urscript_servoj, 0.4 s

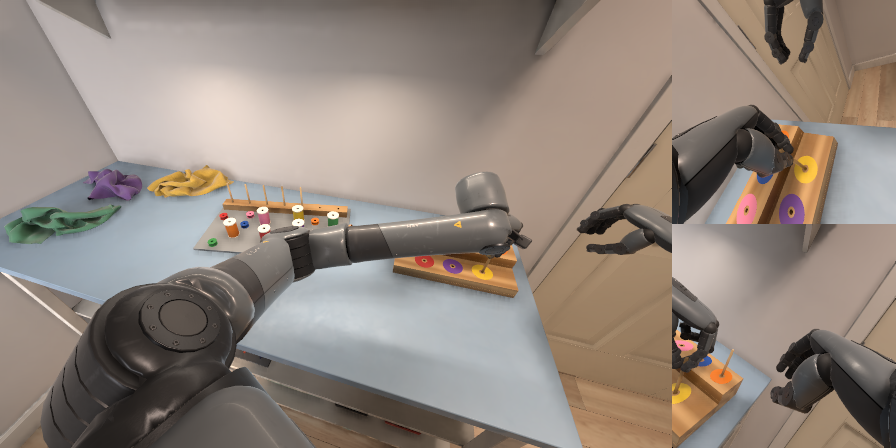R joints 52 35 -28 78 74 -47 -8, 758 -81 179, 23 44 -87, 71 53 46, 23, tips 17 27 123, 25 66 125, 6 66 125, -14 67 121. L joints 49 36 -44 98 36 -71 40, 672 60 108, 8 -5 -100, -95 29 -9, 0, tips 17 -42 123, 24 -56 125, 6 -52 124, -13 -40 64. Torso joints 583. Base. Head 41 40. Camera 114 56 547, 58 50 -64, 66 -75 0
servoj([0.9119, 0.6165, -0.4815, 1.3625, 1.2891, -0.8285, -0.1380]) # right
rq_move(195) # right
set_thumb([0.017, 0.027, 0.123]) # right
set_index([0.025, 0.066, 0.125]) # right
set_middle([0.006, 0.066, 0.125]) # right
set_ring([-0.014, 0.067, 0.121]) # right
servoj([0.8593, 0.6313, -0.7672, 1.7022, 0.6246, -1.2338, 0.7036]) # left
rq_move(255) # left
set_thumb([0.017, -0.042, 0.123]) # left
set_index([0.024, -0.056, 0.125]) # left
set_middle([0.006, -0.052, 0.124]) # left
set_ring([-0.013, -0.040, 0.064]) # left
set_torso([0.583])
set_base([0.000, 0.000, 0.0000])
set_head([0.7152, 0.6970])

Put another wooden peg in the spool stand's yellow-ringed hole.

servoj([0.9128, 0.6168, -0.4814, 1.3625, 1.2892, -0.8291, -0.1374]) # right
set_ring([-0.015, 0.067, 0.121]) # right
servoj([0.8516, 0.6317, -0.7806, 1.6973, 0.6149, -1.2167, 0.7105]) # left
set_thumb([0.017, -0.043, 0.123]) # left
set_index([0.024, -0.054, 0.124]) # left
set_middle([0.006, -0.052, 0.125]) # left
set_base([0.000, 0.000, 0.0003])
set_head([0.7141, 0.6972])
